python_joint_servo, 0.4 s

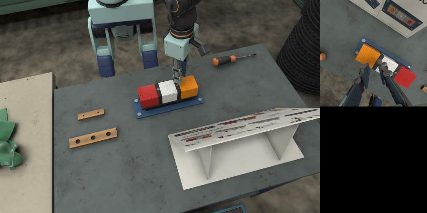R joints -15 27 16 106 -9 47 160, 457 224 146, 2 3 -100, 81 -58 0, 25. Torso joints 374. Camera 908 128 720, -50 2 -86, 10 99 -4
arm.servo_j([-0.254, 0.479, 0.275, 1.842, -0.153, 0.813, 2.793])
arm.gripper.move(0.025)
torso.move(0.374)

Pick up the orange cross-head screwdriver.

arm.servo_j([-0.166, 0.415, 0.436, 2.000, -0.070, 0.596, 2.608])
arm.gripper.move(0.031)
